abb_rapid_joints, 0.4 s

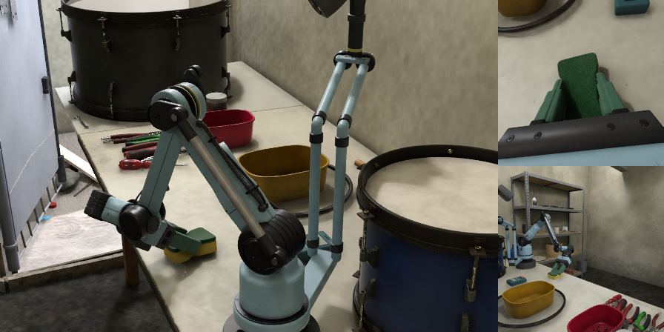R joints 12 44 156 -51 107 -77, 271 -222 833, -44 -66 -60, -83 55 0, 47. Camera -335 873 1561, 36 -84 -41, -92 -39 -1
MoveAbsJ [12.3,43.8,156.2,-51.0,106.9,-77.0], vmax, fine, tool0;
g_MoveTo 46.5;

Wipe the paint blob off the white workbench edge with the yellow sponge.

MoveAbsJ [13.1,47.3,156.6,-51.2,106.0,-77.6], vmax, fine, tool0;
g_MoveTo 44.9;
